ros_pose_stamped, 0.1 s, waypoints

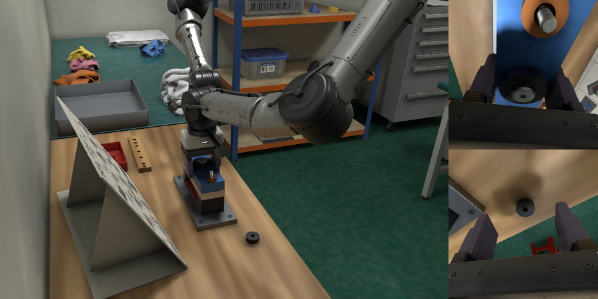R 279 -213 75, 0 0 -100, -53 -85 0, 75. L 369 -35 97, 0 0 -100, 99 -13 0, 58. Base. Camera 746 820 633, -40 -79 -46, -89 45 2
right_pose: {position: {x: 0.2786, y: -0.2131, z: 0.0746}, orientation: {x: 0.961, y: -0.276, z: 0.001, w: 0.000}}
right_gripper: {position: 0.0748}
left_pose: {position: {x: 0.3695, y: -0.0347, z: 0.0969}, orientation: {x: -0.750, y: -0.661, z: 0.001, w: 0.001}}
left_gripper: {position: 0.0580}
base: {forward: 0.0000, left: 0.0000, turn_left: 0.000}

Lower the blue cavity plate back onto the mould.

right_pose: {position: {x: 0.2788, y: -0.2137, z: 0.0758}, orientation: {x: 0.960, y: -0.279, z: 0.001, w: 0.000}}
left_pose: {position: {x: 0.3695, y: -0.0343, z: 0.0987}, orientation: {x: -0.748, y: -0.664, z: 0.001, w: 0.000}}
left_gripper: {position: 0.0449}
base: {forward: 0.0001, left: 0.0002, turn_left: 0.000}
